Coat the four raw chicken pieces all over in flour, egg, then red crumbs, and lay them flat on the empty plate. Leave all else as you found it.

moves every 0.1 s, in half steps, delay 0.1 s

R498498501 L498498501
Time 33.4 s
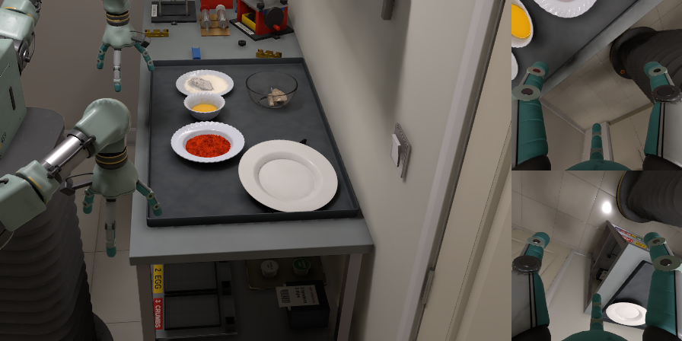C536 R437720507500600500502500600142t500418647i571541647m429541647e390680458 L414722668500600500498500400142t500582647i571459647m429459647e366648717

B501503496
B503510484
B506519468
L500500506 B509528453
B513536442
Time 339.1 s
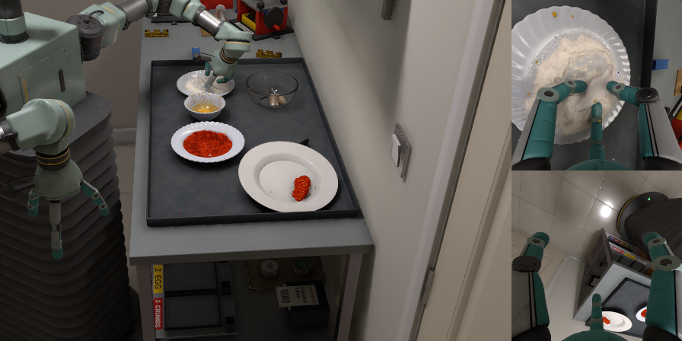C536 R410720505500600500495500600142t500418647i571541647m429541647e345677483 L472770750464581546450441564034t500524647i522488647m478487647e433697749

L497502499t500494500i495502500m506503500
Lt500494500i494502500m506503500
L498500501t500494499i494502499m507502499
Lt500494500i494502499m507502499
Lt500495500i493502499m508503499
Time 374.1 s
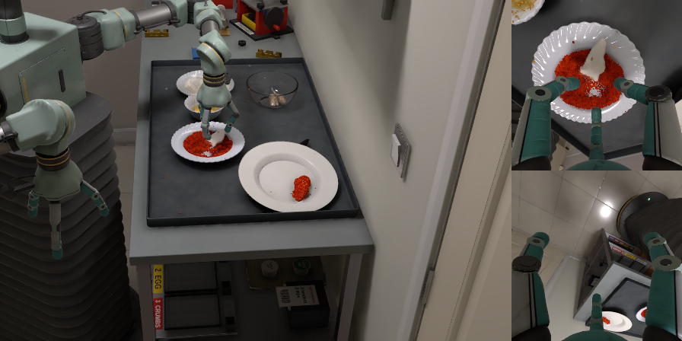C536 R410721505500600500495500600142t500418647i571541647m429541647e345677483 L478759656500600500599500512058t500537646i532482647m468481647e461695725

hold
hold
hold
hold
hold
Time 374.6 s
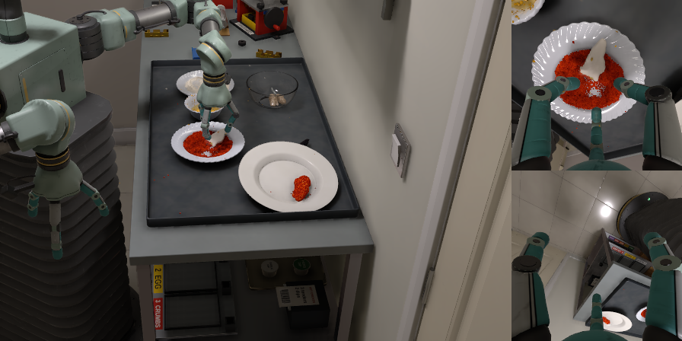C536 R410721505500600500495500600142t500418647i571541647m429541647e345677483 L478759656500600500599500512058t500537646i532482647m468481647e461695725

hold
hold
hold
hold
hold
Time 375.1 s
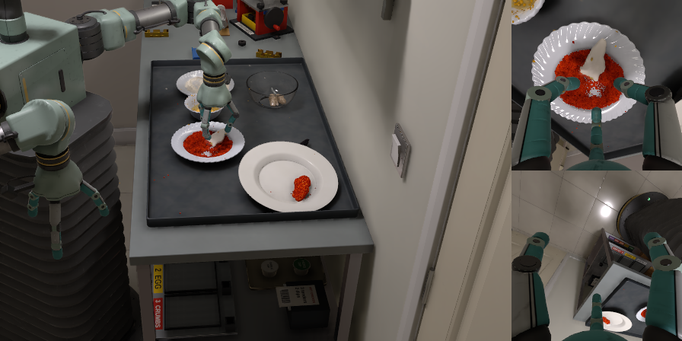C536 R410721505500600500495500600142t500418647i571541647m429541647e345677483 L478759656500600500599500512058t500537646i532482647m468481647e461695725

hold
hold
hold
hold
hold
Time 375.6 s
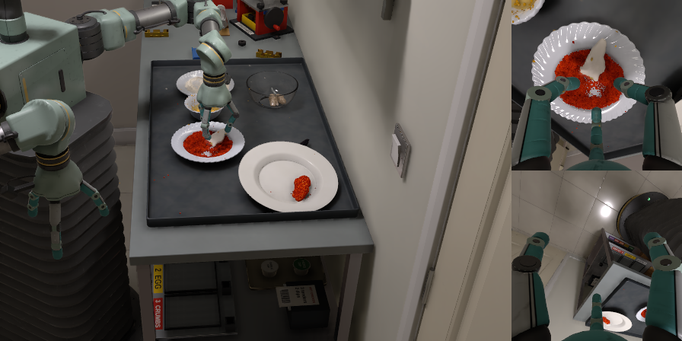C536 R410721505500600500495500600142t500418647i571541647m429541647e345677483 L478759656500600500599500512058t500537646i532482647m468481647e461695725

hold
hold
hold
hold
hold
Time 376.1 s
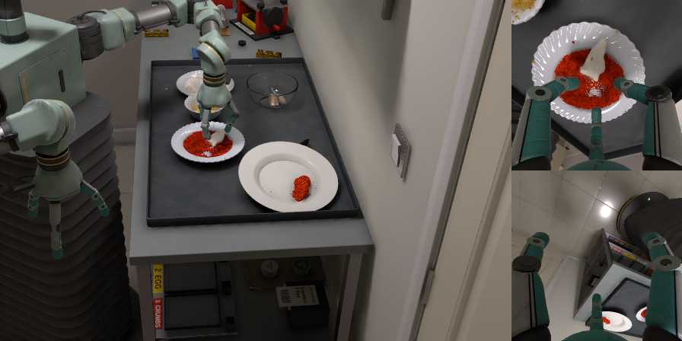C536 R410721505500600500495500600142t500418647i571541647m429541647e345677483 L478759656500600500599500512058t500537646i532482647m468481647e461695725

hold
hold
hold
hold
L497500503506510500500t500502500i502499500m499500500
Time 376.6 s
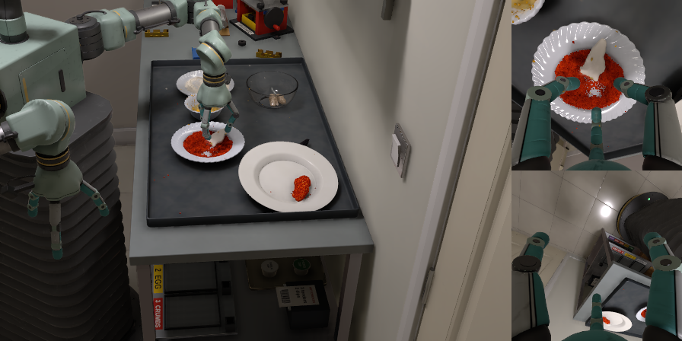C536 R410721505500600500495500600142t500418647i571541647m429541647e345677483 L478759656500600500599500512058t500537646i532482647m468481647e461695725

L497500503515522499500
L497504505527544499500
L500506506539564497500
L499506509547580497500
L499508511552586497500e549458412
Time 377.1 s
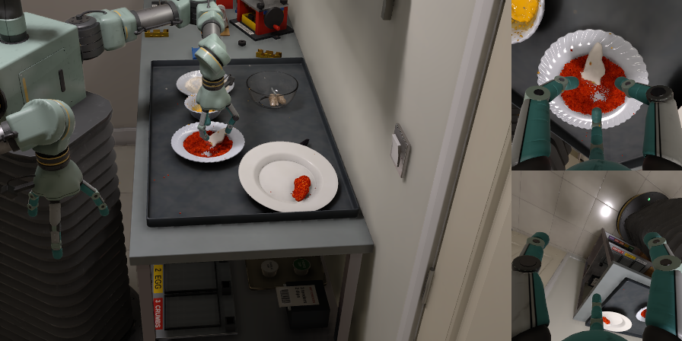C536 R410721505500600500495500600142t500418647i571541647m429541647e345677483 L478760657502599511600499493061t500539646i534481647m467481647e465694719

L497508511554590497500
L498508513554590497500
L496508514554592497500
L497510516554590499500
L496510514552584497500
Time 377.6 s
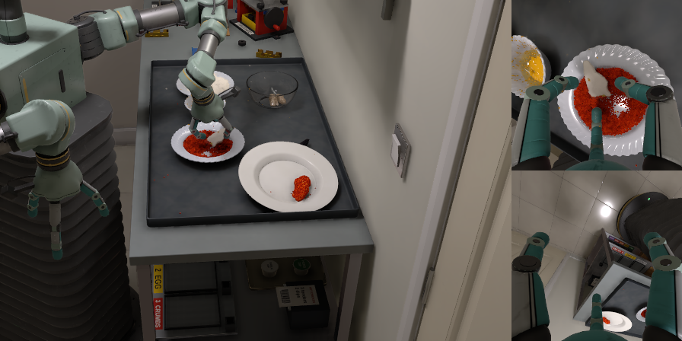C536 R410721505500600500495500600142t500418647i571541647m429541647e345677483 L478762660521589540577510438061t500539646i534481647m467481647e473685702

L496512514546576497500
L497520509534556499500
L496528508521536499500
L497530505511518501500
L497526505t500496500i496502500m504502500
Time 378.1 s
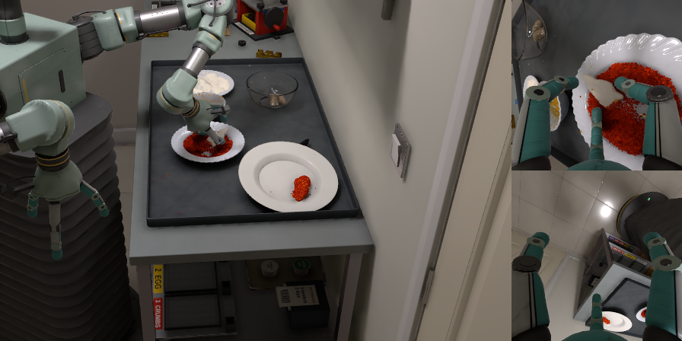C536 R410721505500600500495500600142t500418647i571541647m429541647e345677483 L479765662544575549541532414061t500539646i534481647m467481647e478681686

L499518503t500489500i489506500m511506500
L499510503t500489500i489506500
L498506501t500489500i489506500m511506500
Lt500488500i489506500m511507500
L498504501t500488500i489506500m511507500
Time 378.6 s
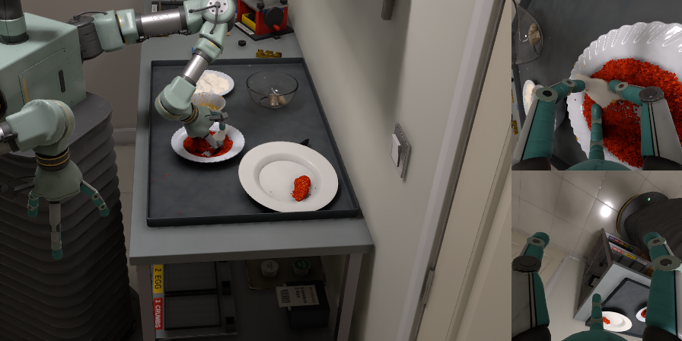C536 R410721505500600500495500600142t500418647i571541647m429541647e345677483 L479769663545574549538534414039t500528647i523487647m476486647e478684684

Lt500488500i495503500m508506499
L499504503t500499499i494503499m505505498
Lt500495498i495503498m508507496
Lt500494497i494504497m508508496
L499502503
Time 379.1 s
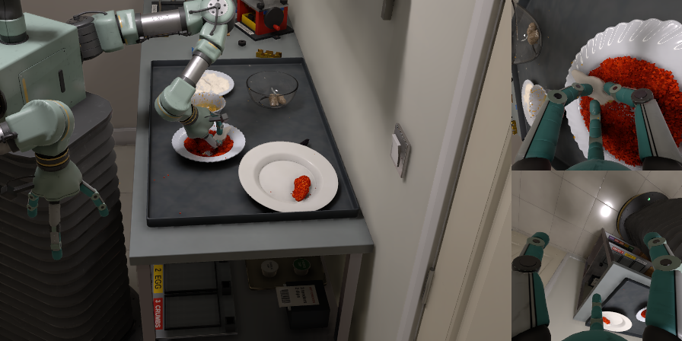C536 R410721505500600500495500600142t500418647i571541647m429541647e345677483 L478770663545575549538533414021t500521647i512493646m484487648e479684684

hold
hold
hold
hold
hold
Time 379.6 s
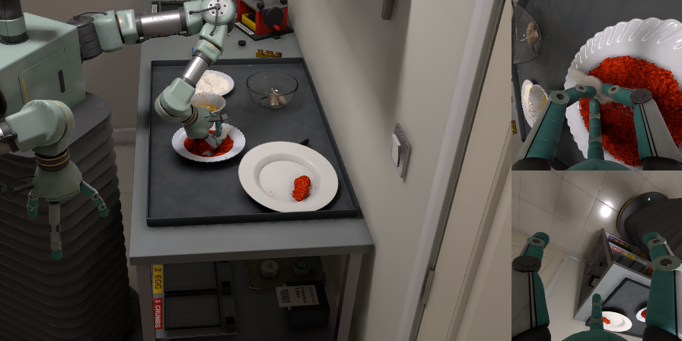C536 R410721505500600500495500600142t500418647i571541647m429541647e345677483 L478770662545575549538533414013t500518646i509495644m487488647e479685684

L499500504
hold
hold
hold
L499498504
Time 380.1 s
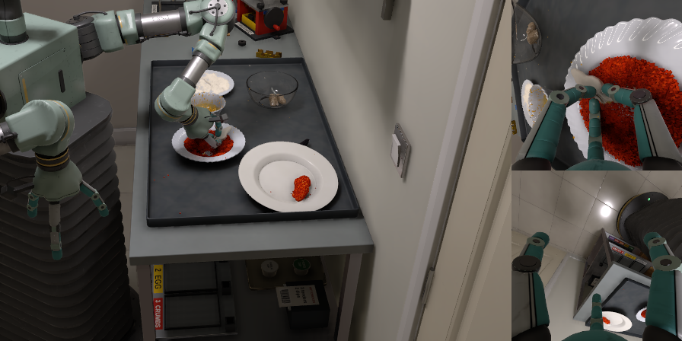C536 R410721505500600500495500600142t500418647i571541647m429541647e345677483 L478770663545575549538533414013t500517646i509495644m488489647e479685684

L499488504
L499474503
L498450501495500504500
L495430497485500513500
L491426492464500531500
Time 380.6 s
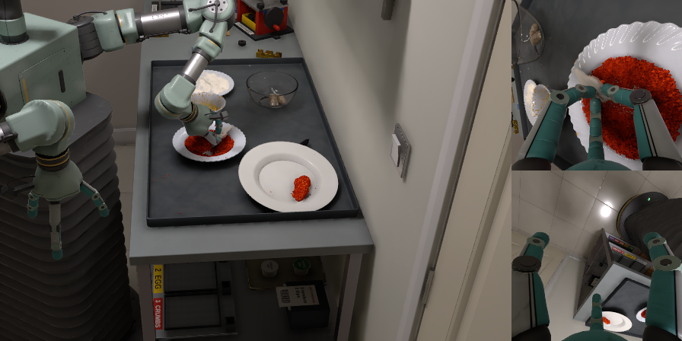C536 R410721505500600500495500600142t500418647i571541647m429541647e345677483 L478767663545575549538533414011t500516646i509495644m488491646e478682685

L485438486445500550500
L482460483427500567500
L482476479419500574500t500500502i503498503m498499502
L488486483437500557500t500501501i501499501m500500501
L494492489460500532500t500502501i502498502m498499502
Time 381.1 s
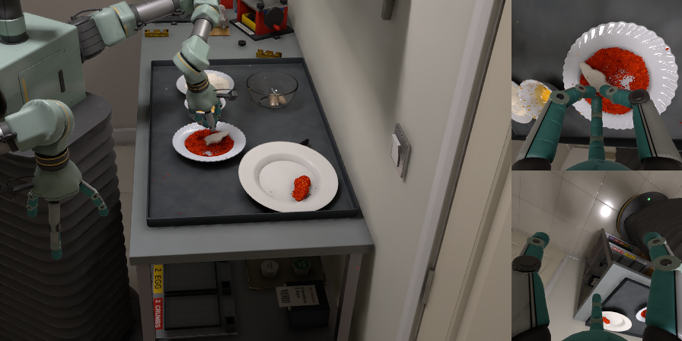C536 R410720505500600500495500600142t500418647i571541647m429541647e345677483 L475757659515597518530513406007t500514645i509495645m490494645e465681716

Lt500499501i501499501
hold
Lt500498500
hold
hold
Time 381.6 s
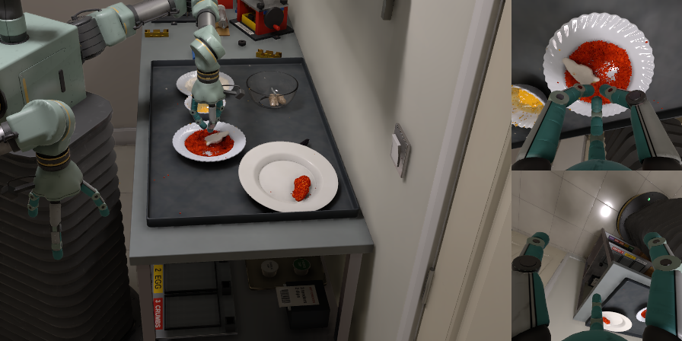C536 R410721505500600500495500600142t500418647i571541647m429541647e345677483 L474756657501600501529501404010t500513647i511493647m489494647e460686725

hold
hold
hold
hold
hold
